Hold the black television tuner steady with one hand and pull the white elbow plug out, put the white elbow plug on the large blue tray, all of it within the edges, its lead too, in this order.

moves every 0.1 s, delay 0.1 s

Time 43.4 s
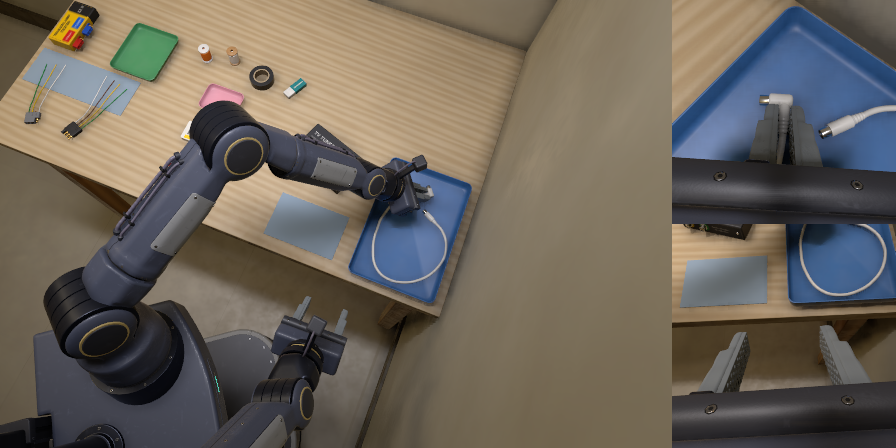C572 R496714281524570567594500466060e456605210 L553751350566573514521500402023e462650331

hold
hold
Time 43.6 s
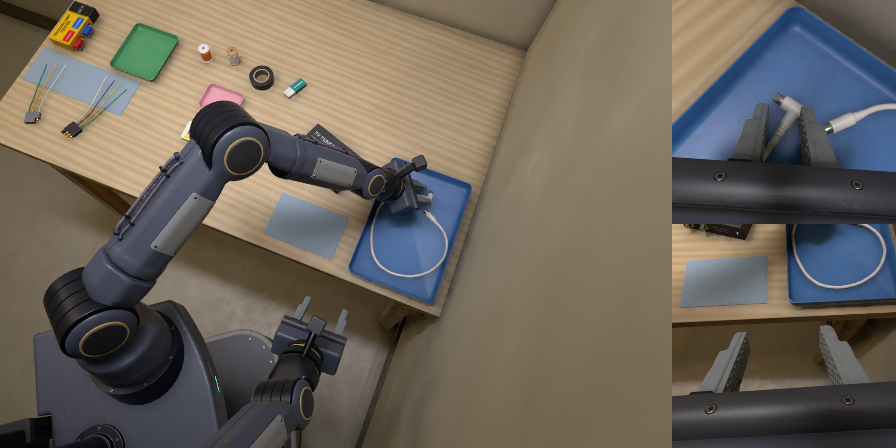C572 R496714281524570567594500466060e456605210 L553751350566573514521500402026e462650331

L498497499
L495490498
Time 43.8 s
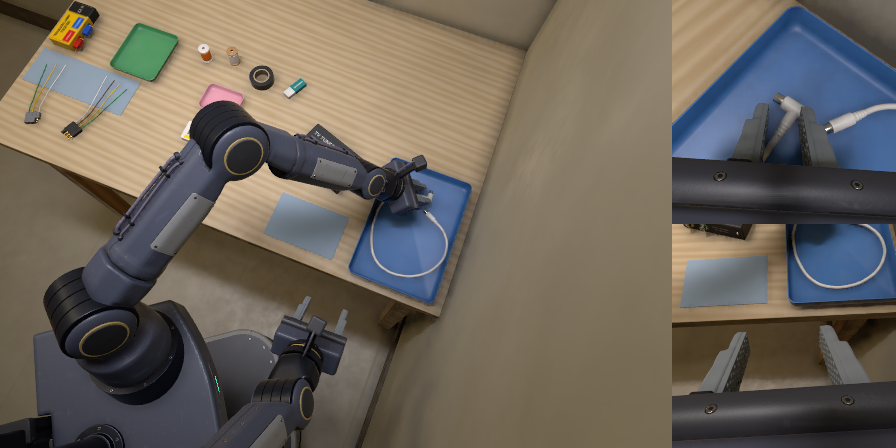C572 R496714281524570567594500466060e456605210 L553750350566573514521499402026e462649331

L490480498
L481470497501499499500
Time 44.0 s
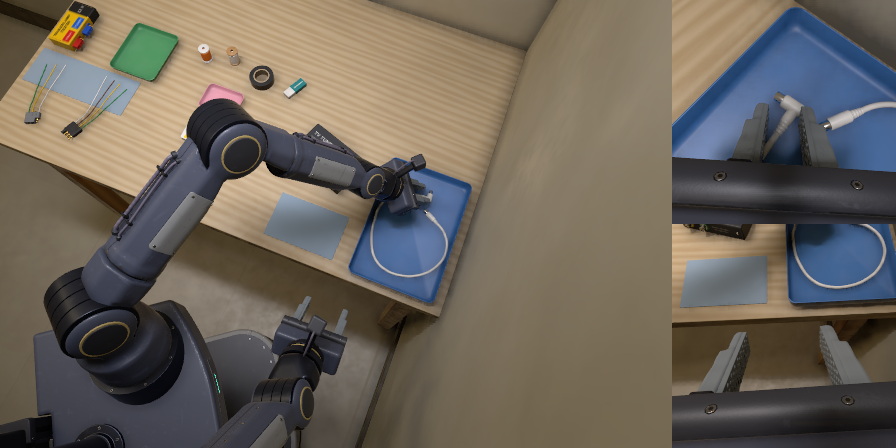C572 R496714281524570567594500466060e456605210 L550746350566573514521500402026e460646331

L470466496501497500540
L460467495501492500540e479457486
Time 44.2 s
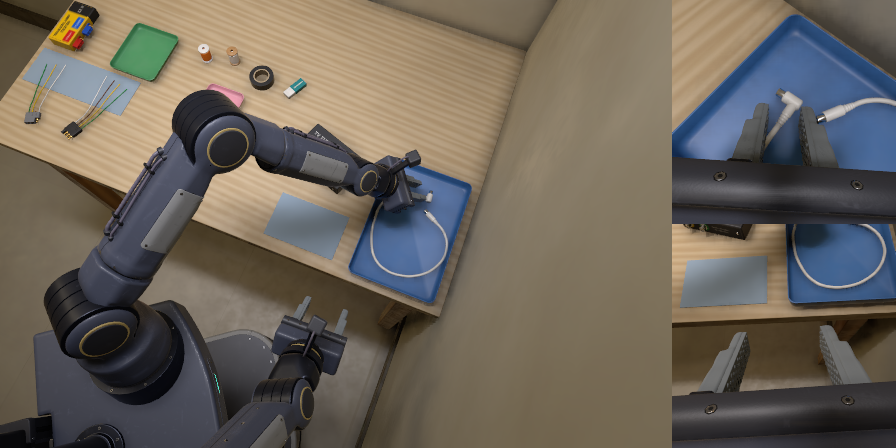C572 R496714281524570567594500466060e456605210 L543738349566573517524500403026e455638330

L453472495500487499540e481457480
L448479496500485499540e481463480
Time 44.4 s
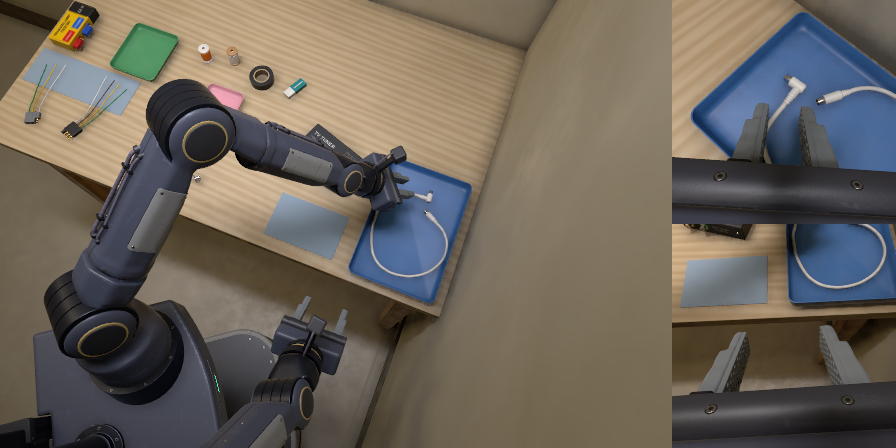C572 R496714281524570567594500466060e456605210 L536734349565573522531500405026e451629326

L444484497501484499540e480469483
L443491499501484500531
